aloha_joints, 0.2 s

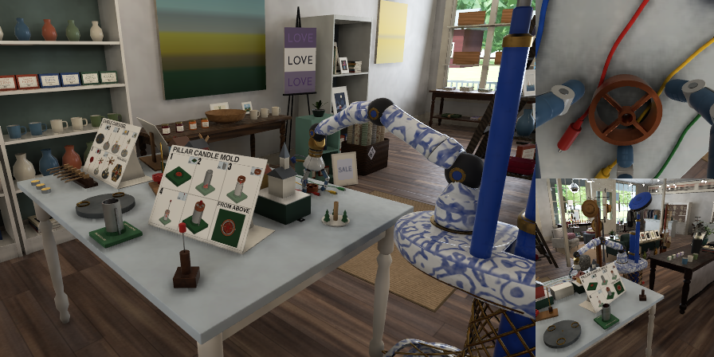R joints 3 58 -3 59 2 55 78, 702 -50 19, 14 -2 -99, 12 -99 4, 84, tips 0 -50 146, 44 25 147, -42 25 146. Torso joints 495. Base. Camera -348 1189 586, 70 -65 -31, -68 -73 -1
[0.048, 1.011, -0.051, 1.035, 0.037, 0.954, 1.355, 0.59, 0.000, -0.050, 0.146, 0.044, 0.025, 0.147, -0.042, 0.025, 0.146, 0.495, 0.000, 0.000, 0.000]

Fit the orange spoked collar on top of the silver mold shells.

[0.050, 1.012, -0.048, 1.040, 0.040, 0.945, 1.353, 0.53, 0.000, -0.046, 0.146, 0.040, 0.023, 0.147, -0.039, 0.022, 0.147, 0.495, 0.000, 0.000, 0.000]
